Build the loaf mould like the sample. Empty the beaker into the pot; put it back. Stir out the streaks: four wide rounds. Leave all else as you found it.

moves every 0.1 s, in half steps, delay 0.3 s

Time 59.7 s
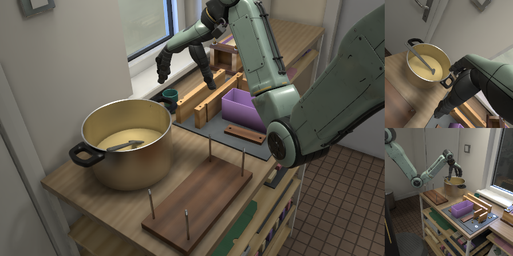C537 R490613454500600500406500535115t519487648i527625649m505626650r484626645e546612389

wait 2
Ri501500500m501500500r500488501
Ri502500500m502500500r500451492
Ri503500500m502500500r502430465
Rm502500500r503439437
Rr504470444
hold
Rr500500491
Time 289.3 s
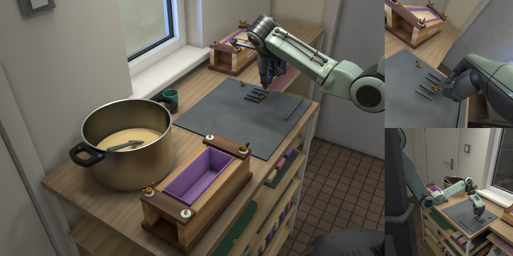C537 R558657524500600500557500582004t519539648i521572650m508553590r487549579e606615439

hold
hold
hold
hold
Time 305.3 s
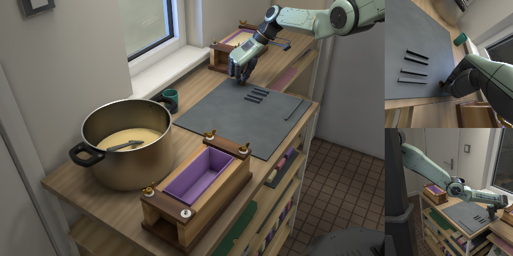C537 R538669553492598517409500459000t519547649i522564651m508552585r487549575e602585485

R491470465500504500500m500500496r500501497
R488472459500506500500
R488470455500508500500m500500497r500501497
R486464446498508500500m500501498
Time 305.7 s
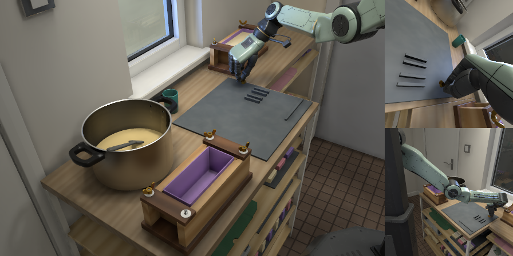C537 R538665550492598517408500460000t519547649i522564651m508553581r487549572e603590481

R482460436498510502500
R481458430500512502500m500501499r500501499
R480454422500512500500
R477448419498512500500
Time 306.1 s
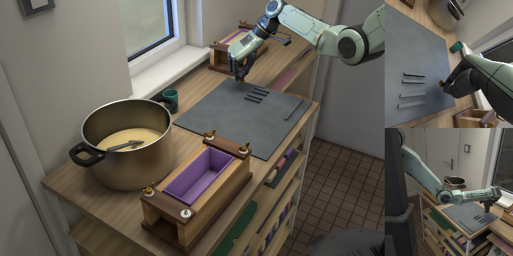C537 R535658540493598518406500465000t519547649i522564651m508553577r487550569e605601469

R476446415498512502500
R475448411498514502500
R475450407498514500500
R474456405498514500500
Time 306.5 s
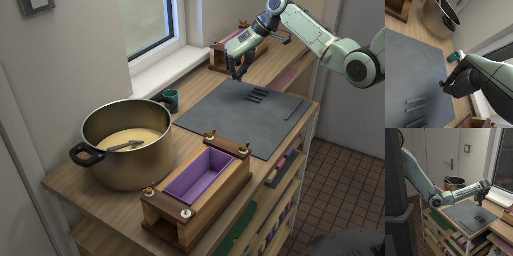C537 R531649526494598519404499473000t519547649i522564651m508554576r487551568e607609455

R472466403498514502500
R471476400498514502500
R473486397498514502500
R473494397498514502500
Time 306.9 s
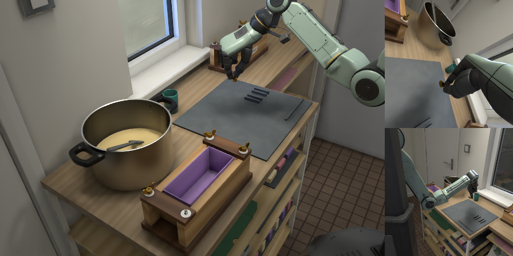C537 R525636504495598519401498485000t519547649i522564651m508554576r487551568e609614443

R471498398498512502500
R470500396498512502500
R472500395500514502500
R473500397500514502500
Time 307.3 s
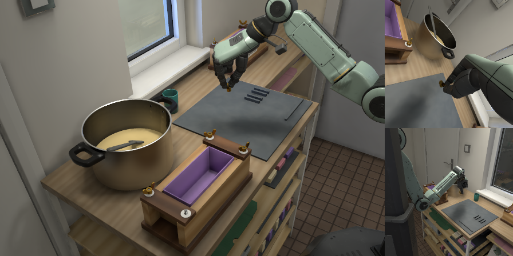C537 R519633481495598519400496496000t519547649i522564651m508554576r487551568e612618431

R473500397498514502500
R471500398498512502500
R470500396498512502500
R472500395498514502500
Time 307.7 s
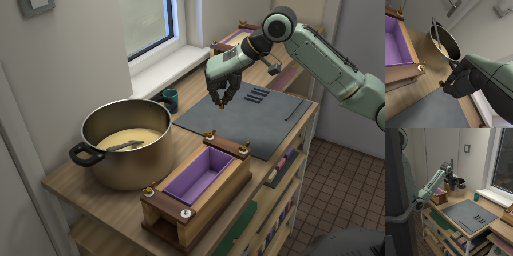C537 R512633458496598520400495507000t519547649i522564651m508554576r487551568e615620422

R472500395498514502500
R470500396498512500500
R471500398500512500500
R473500397500514502500
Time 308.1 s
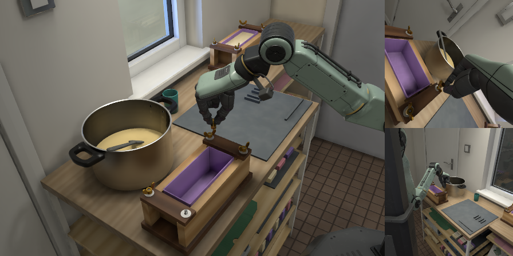C537 R506633435497598520402493517000t519547649i522564651m508554576r487551568e613620416

R472500395498514502500
R472500395498514502500
R473500397500514500500
R472500402500512500500
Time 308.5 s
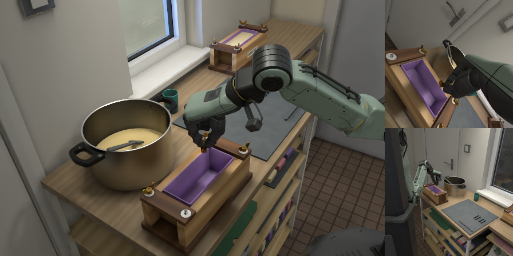C537 R500633415498598521404493526000t519547649i522564651m508554576r487551568e606618409

R475500409498510502500
R481504428498508502500
R487512454500506500500
R494518477
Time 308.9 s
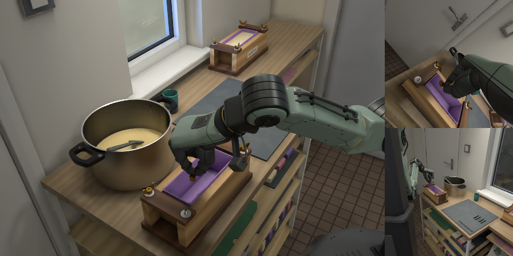C537 R493633390500598521408491538000t519547649i522564651m508554576r487551568e596613399

R499520492498500500500
R500516498
hold
hold
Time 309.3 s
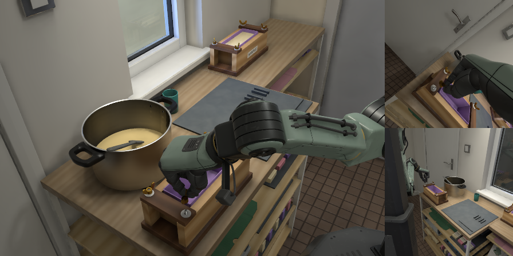C537 R490635378500598521410491542000t519547649i522564651m508554576r487551568e592610393

hold
hold
Rt503511497
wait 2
R500492500502502502500
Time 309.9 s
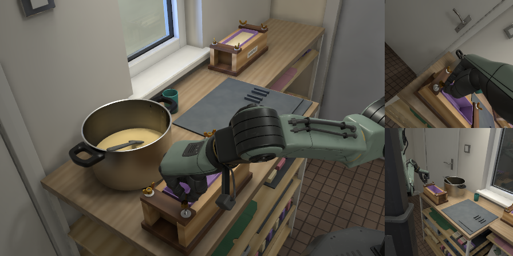C537 R490637378500598520410491542000t519547649i522564651m508554576r487551568e593611393

R502486500502504502500
R502490498504508501500
R504496497507512503500
R502500498509512502500
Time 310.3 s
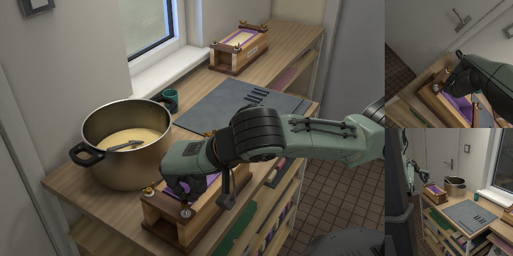C537 R490637378500598521410491542000t520547649i522564651m508554576r487551568e593611393

R502504498507510503500
R502508498
R502510500502502500500
hold
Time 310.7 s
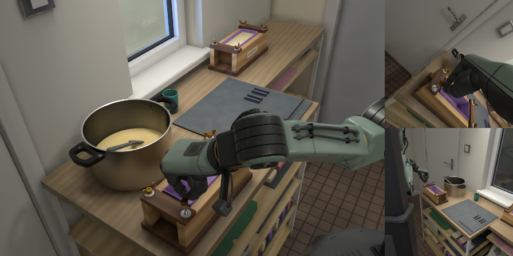C537 R491635378499597525414487549000t520547649i522564651m508554576r487551568e591610391

R500502500
hold
hold
hold
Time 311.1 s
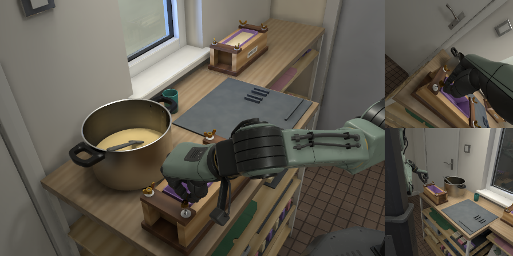C537 R491637377500596527415485551000t520547649i522564651m508554576r487551568e591609390

R500502502
R500506502500498498500
R500508502
R500508500500498498500
R500510500500498498500
R498512500
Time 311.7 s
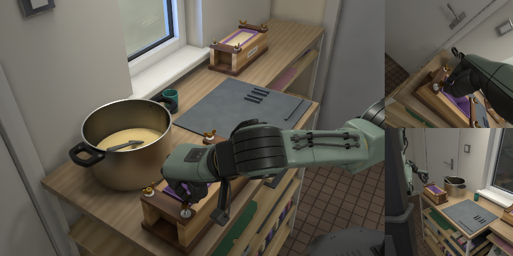C537 R491638378500596527415486550000t520547649i522564651m508554576r487551568e592609390

R498510500
R498506500
R500506500
R502506500
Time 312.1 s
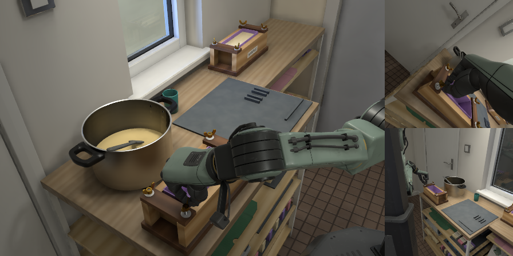C537 R491640378501596527414487549000t520547649i522564651m508554576r487551568e592610391

R502504500
R500504498
hold
hold
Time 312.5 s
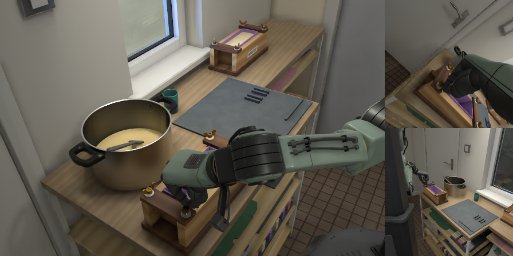C537 R491642378501596527414487549000t520547649i522564651m508554576r487551568e592610391

hold
R500502500
R500506500t502508497i501492497
Rt501503499i501497499
Rt500499500i500500499
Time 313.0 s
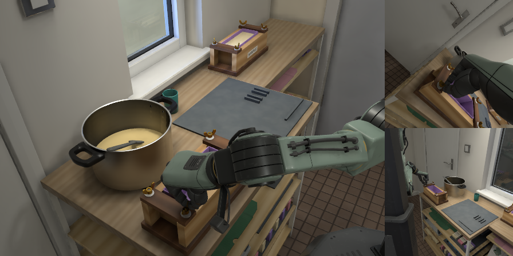C537 R491642377501596527414487549000t520547649i522564651m508554576r487551568e592610391

Ri500501500
Rt500499500
Rt501499500i500501500
Rt501497500i500502500
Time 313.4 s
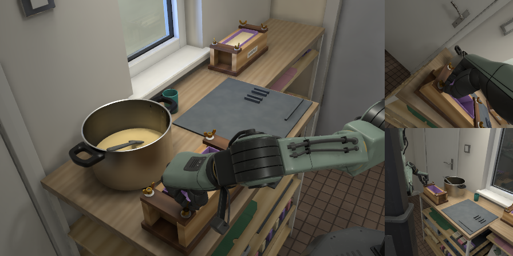C537 R491643377501596527414487549000t519546649i522566651m508554576r487551568e592610391

Rt500493500i499507499m500499503r500499503
Rt500493500i499508500m500497505r500498507
Rt500496500i499506500m500499509r500497508
Rm500500505r500498508
Rm500500504
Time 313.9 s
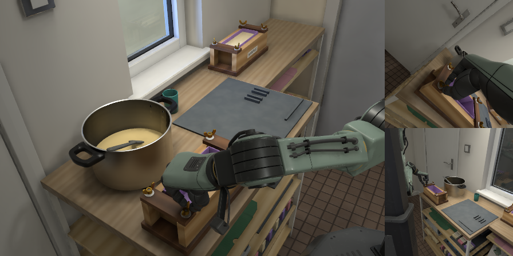C537 R491643377501596527414487549001t520541649i522570650m508553578r487551569e592610391

Rm500500503r500500503
Rr500500502
R500498502m500500503
R500488502m499500503
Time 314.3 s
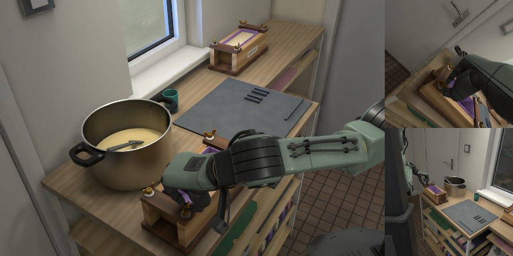C537 R491643377501596527414487549005t520539649i521574650m508552585r487548578e592610391

R500478500
R500474500m500501502
R500476500m500501501
R500486500
hold
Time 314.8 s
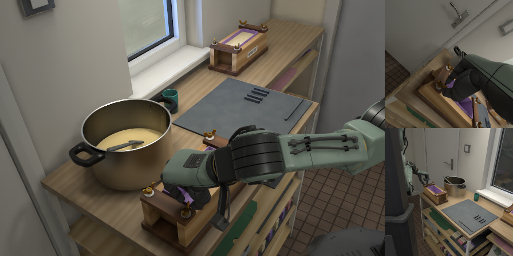C537 R491641378501596527414487549005t520539649i521574650m508552589r487548580e592610391

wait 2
Rt499495501i500507502m500500505
Rt499479503i499524503m499506526
Rt499461502i505537502m498533551
Rt500457498i508540498m499560552
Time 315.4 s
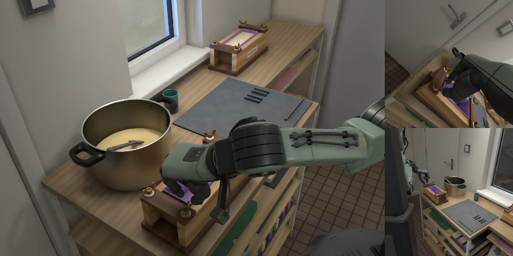C537 R491637378501596527414487549006t520539649i521574650m508553590r487548580e591609390

Rt501468496i508529496m499564533
Rt501483496i506515496m503536510
Rm502520500
hold
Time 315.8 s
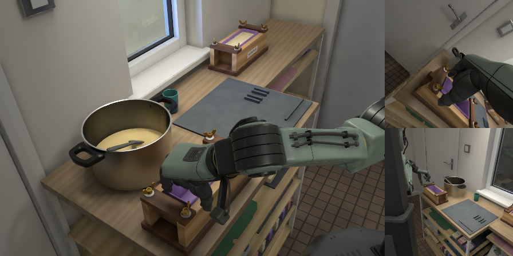C537 R491637378501596527414487549072t519504651i525611653m505580640r487548580e591609390

hold
hold
hold
hold
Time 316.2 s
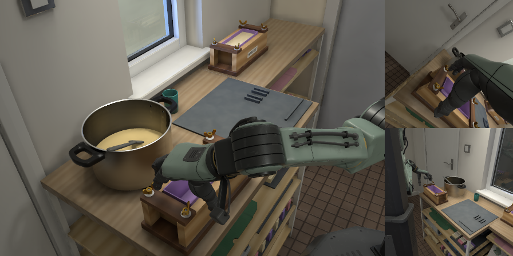C537 R491637378501596527414487549115t520488647i530625649m508623650r487548580e591609390

hold
R496494501496500501500t500508501i500493501m500496500
R491488504492500499500t500512501i500490501m500493500
R481480506484498501500t500514501i500488501m500490500
R473478507478498500500t500512500i500489500m500489500
R463484511476500500500t499511500i500490500m500489500
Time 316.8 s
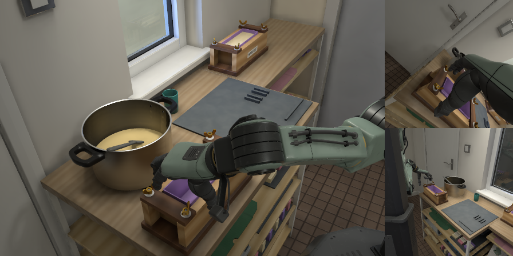C537 R490637378501597525414488550112t520491648i530621650m508623649r487548580e591609391

R457494512476500500500t499511500i500489500m500489500
R465504510480498502500t500511500i500489500m500489500
R477508506486498501500t500511500i500489500m500489500
R489512504t500511500i500489500m500489500
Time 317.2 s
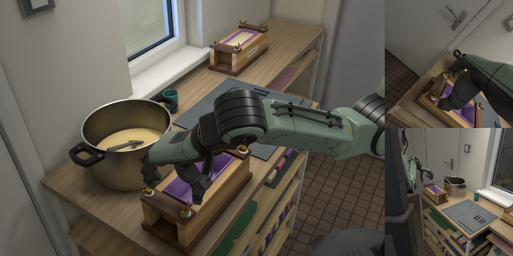C537 R485633379501599511414495550086t520505648i530608650m508612649r487548580e587608393

R496514501498500500500t500509500i500489500m500489500
Rt500509500i500489500m500488500
Rt500508500i500495500m500488500
R500500500t500502500i500495500m500496500
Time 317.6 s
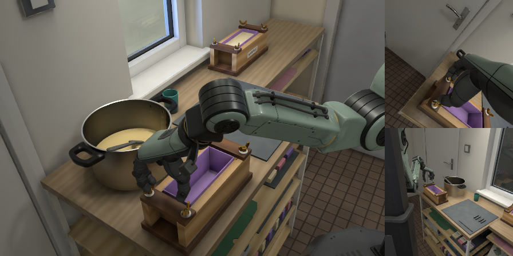C537 R479635380501600500413500550055t519520649i530593650m508596650r487548580e583606396

Rt500502500i500497500m500496500
Rt500499500i500499500m501500500
Rt500504499i500498499m500497499r500500499
Rt500502500i500499500m500498500r500501500
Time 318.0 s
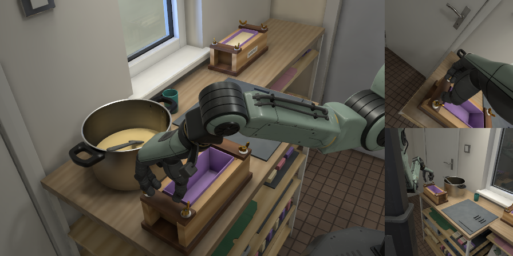C537 R479636380500600500413500550038t519527649i530585650m508585650r487548580e584607396

Ri500498500m500499500
Rt500499501i500500501r500500501
Rt500501500i500499500
Rt500501500i501500500
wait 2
R500502500500496500500
R500504498500490500500i499500500
R498506498500484500500
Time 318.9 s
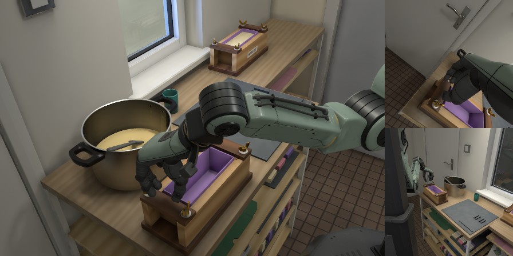C537 R479636380500600500413500550033t519530649i531582650m508583649r487548580e584607396

R498508498500480500500
R500508498498482500500
R500508498498488500500
R500514498500494500500
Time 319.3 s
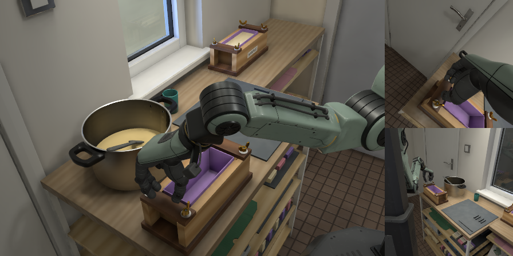C537 R479637379501600500411500545033t519530649i531582650m508583649r487548580e585607397

R500522500
R500522500
R502516502500498502500
R509510506500488502500
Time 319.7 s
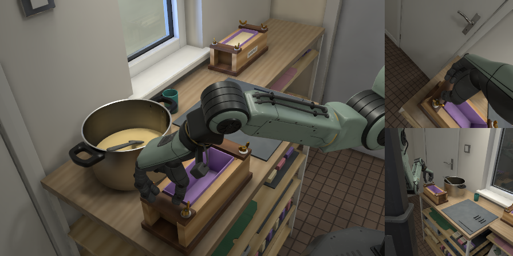C537 R478639379500600500406500535033t519530649i530582650m508583649r487548580e586608398

R519504513500478500500
R526500507500474500500
R528500497498474500500
R528502487500474498500
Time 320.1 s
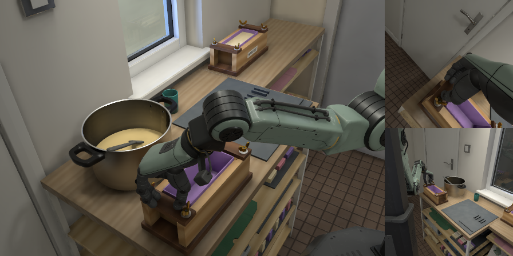C537 R479643379500600501405500530033t519530649i530582650m508583649r487548580e588610399

R526502475500474498500t500496501
R516500465500474500500
R505500462500472500500t501495501
R491500465498474500500t502497500
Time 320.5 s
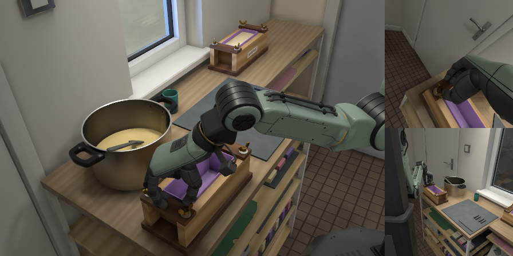C537 R484643380500600500401500513030t519533648i530582650m508583649r487548580e594613403

R482500469498474500500t503499500
R475500476500474500500t504501500
R469498487500474500500t504503500
R470500502498474500500t503505499
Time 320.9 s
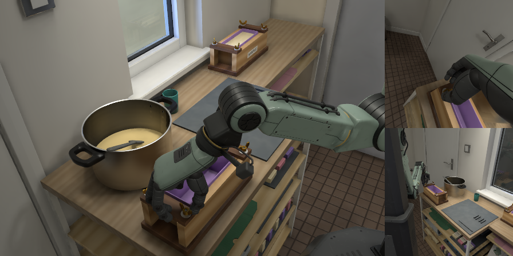C537 R486643372500600500400500490036t517527649i530582650m508583649r487548580e594613402

R476500511498474500500t501507499
R486500521498474500500t499507499
R495498527500474500500t497506499
R507500529500474500500t496504499
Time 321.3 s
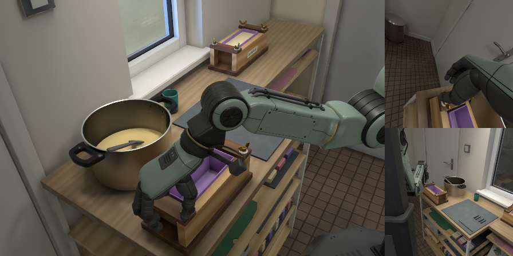C537 R481643369500600500405500470038t522525649i530582650m508583649r487548580e588610402

R519502525500474500500t495500500
R530502517500472500500t495497500
R536502508500472500500t496495501
R535504493500474500500t497494501
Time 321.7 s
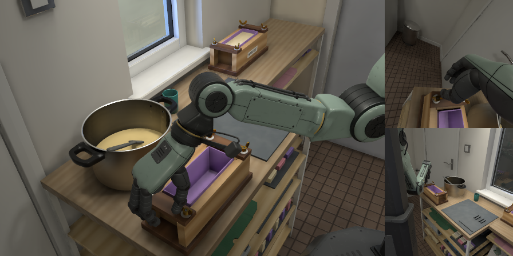C537 R479643372500600500411500454029t524534648i530582650m508583649r487548580e585609406

R531502482500474498500t499493501
R525500471500474498500t501494501
R516500465500474498500t503495501
R504500465500474500500t505498501
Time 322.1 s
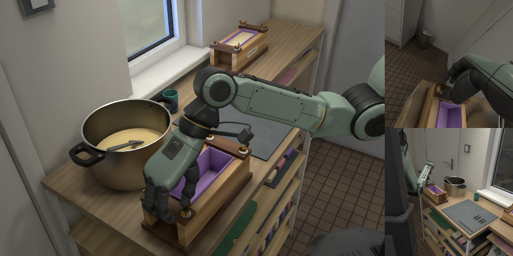C537 R486643374499600500424500434029t517534648i530582650m508583649r487548580e587610408

R492500467500474500500t506501501
R483500475500474498500t505504500
R475498484498474500500t503507500
R473498499498474500500t501508499
